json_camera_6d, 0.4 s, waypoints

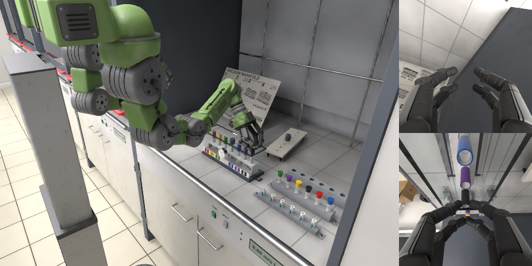R 225 53 1090, 41 91 -8, 77 -30 56, 11, tips 19 -13 146, 18 14 146, -18 7 144, -18 -6 144. L -190 -262 1444, 19 63 76, -92 -17 36, 29, tips 18 22 147, 18 -23 146, -18 -22 146, -18 22 146. Base. Camera 695, -1 -89 -46
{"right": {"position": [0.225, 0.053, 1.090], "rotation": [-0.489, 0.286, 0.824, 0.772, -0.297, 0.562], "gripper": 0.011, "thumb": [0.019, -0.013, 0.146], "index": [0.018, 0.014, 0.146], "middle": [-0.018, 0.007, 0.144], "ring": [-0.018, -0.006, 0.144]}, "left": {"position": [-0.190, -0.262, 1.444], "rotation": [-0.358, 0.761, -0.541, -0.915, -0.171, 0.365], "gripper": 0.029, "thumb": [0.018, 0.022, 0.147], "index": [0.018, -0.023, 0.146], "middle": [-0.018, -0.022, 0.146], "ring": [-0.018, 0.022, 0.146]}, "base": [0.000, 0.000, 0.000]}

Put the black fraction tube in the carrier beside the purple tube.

{"right": {"position": [0.225, 0.066, 1.096], "rotation": [-0.489, 0.285, 0.824, 0.772, -0.299, 0.561], "gripper": 0.000, "thumb": [0.019, -0.005, 0.144], "index": [0.018, 0.004, 0.143], "middle": [-0.018, 0.004, 0.142], "ring": [-0.018, -0.003, 0.142]}, "left": {"position": [-0.190, -0.262, 1.444], "rotation": [-0.359, 0.764, -0.536, -0.915, -0.173, 0.365], "gripper": 0.029, "thumb": [0.018, 0.022, 0.147], "index": [0.018, -0.023, 0.146], "middle": [-0.018, -0.022, 0.146], "ring": [-0.018, 0.022, 0.146]}, "base": [0.000, 0.000, 0.000]}
